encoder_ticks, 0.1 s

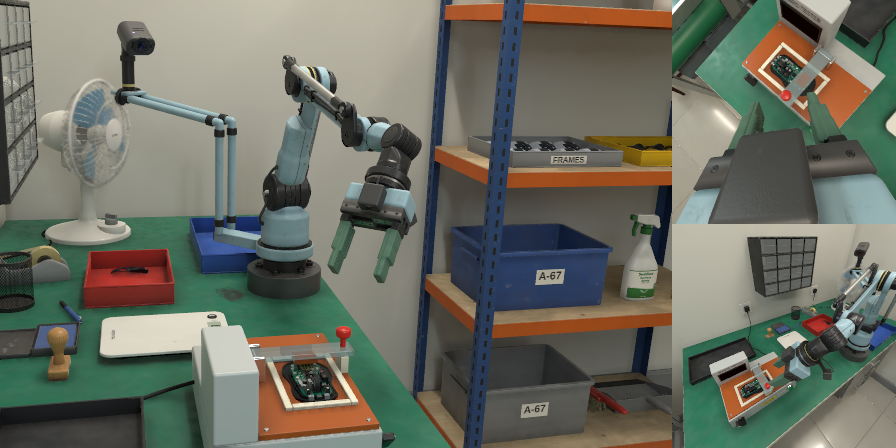R joints -57 24 104 -35 67 59, 384 379 217, 65 4 -76, 9 -100 2, 60. Camera 1308 862 549, -84 -48 -25, -50 86 4
1405,2316,3231,1654,2806,2714,60

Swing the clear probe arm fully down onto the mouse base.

done
